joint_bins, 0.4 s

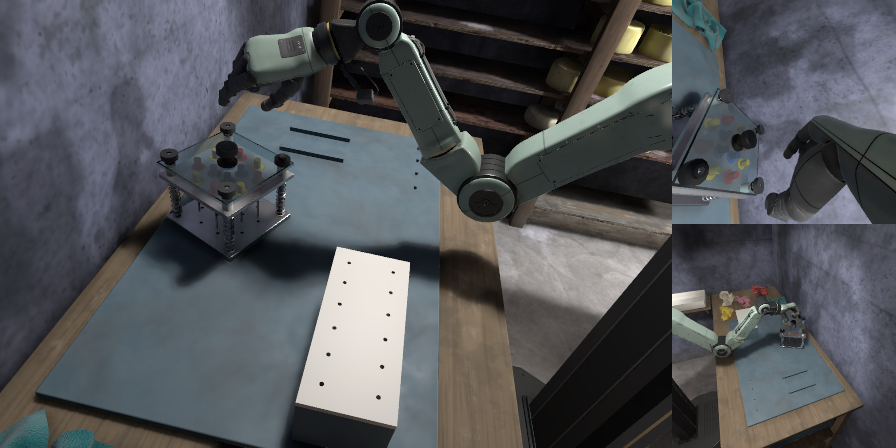R joints 8 33 107 15 -80 -49, 783 -46 1116, 52 -30 -80, 75 61 26, 38, tips 19 19 149, 20 100 150, 8 52 89, -13 48 79. Torso joints 646. Base. Camera 547 664 1493, 5 -75 -66, -98 -17 12

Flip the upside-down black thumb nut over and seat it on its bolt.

124 91 158 134 169 76 57 128 130 128 128 121 128 128 128 128 128 128 128 128 128 128 128
